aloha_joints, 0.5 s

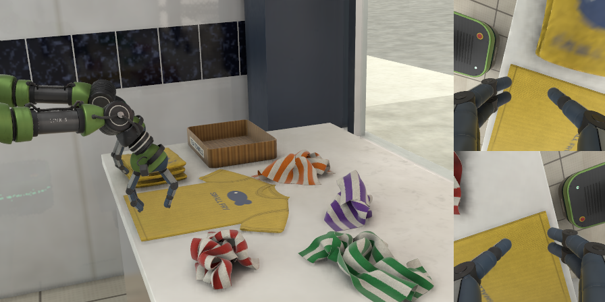R joints -12 3 81 -22 -48 -145, 539 -155 93, 1 0 -100, -97 24 0, 49, tips 0 -34 146, 12 33 146, -12 33 146. L joints -12 3 80 -21 -48 -145, 541 156 93, 1 -1 -100, 97 23 1, 49, tips 0 34 146, 12 -32 146, -12 -32 146. Torso joints 841. Base. Camera 338 -1486 644, 27 91 -30, 95 -30 -5
[-0.202, 0.058, 1.402, -0.370, -0.830, -2.538, 0.39, 0.000, 0.034, 0.146, 0.012, -0.032, 0.146, -0.012, -0.032, 0.146, -0.208, 0.057, 1.407, -0.379, -0.845, -2.528, 0.39, 0.000, -0.034, 0.146, 0.012, 0.033, 0.146, -0.012, 0.033, 0.146, 0.841, 0.000, 0.000, 0.000]

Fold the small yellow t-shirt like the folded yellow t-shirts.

[-0.233, 0.060, 1.358, -0.356, -0.793, -2.573, 0.39, 0.000, 0.034, 0.146, 0.012, -0.033, 0.146, -0.012, -0.033, 0.146, -0.208, 0.042, 1.378, -0.357, -0.785, -2.581, 0.40, 0.000, -0.034, 0.146, 0.012, 0.033, 0.146, -0.012, 0.033, 0.146, 0.841, 0.000, 0.000, 0.000]
